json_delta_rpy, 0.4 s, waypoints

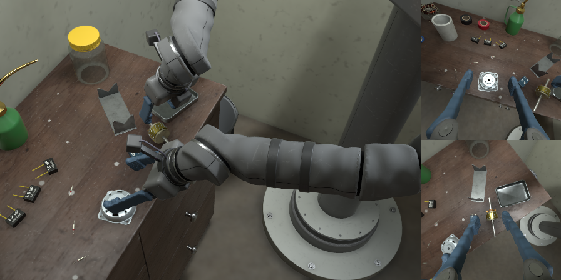R 634 -68 121, 10 -40 -91, -97 -26 1, 55. L 764 81 108, 53 -47 -71, -66 -75 0, 89. Camera 826 583 884, -27 -55 -79, -91 41 2

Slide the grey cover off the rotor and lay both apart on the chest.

{"done": true}
